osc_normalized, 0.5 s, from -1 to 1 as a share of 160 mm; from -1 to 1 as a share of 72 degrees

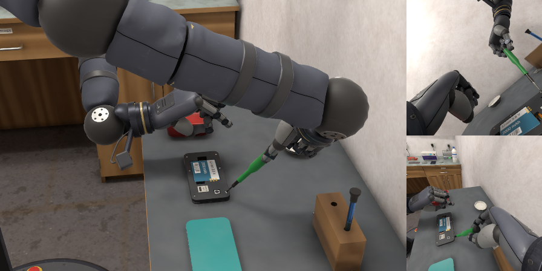R 567 -176 997, -48 17 -86, 41 91 -5, 1, tips 16 37 124, 16 62 125, 7 45 63, -10 43 56, -22 42 51. L 490 -36 961, 83 26 -49, -51 2 -86, 0, tips 21 -44 81, 17 -48 124, 6 -44 74, -10 -40 66, -23 -38 60. Base. Camera 509 -868 1489, -6 83 -56, 100 7 -1

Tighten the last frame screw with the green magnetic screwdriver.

[0.006, -0.003, 0.001, 0.000, 0.000, 0.000, 1.00, 0.000, 0.000, 0.000, 0.000, 0.000, 0.000, 0.000, 0.000, 0.000, 0.000, 0.000, 0.000, 0.000, 0.000, 0.000, 0.000, 0.000, 0.000, 0.000, 0.000, 0.000, 1.00, 0.000, 0.000, 0.000, 0.000, 0.000, 0.000, 0.000, 0.000, 0.000, 0.000, 0.000, 0.000, 0.000, 0.000, 0.000, 0.000, 0.000, 0.000]
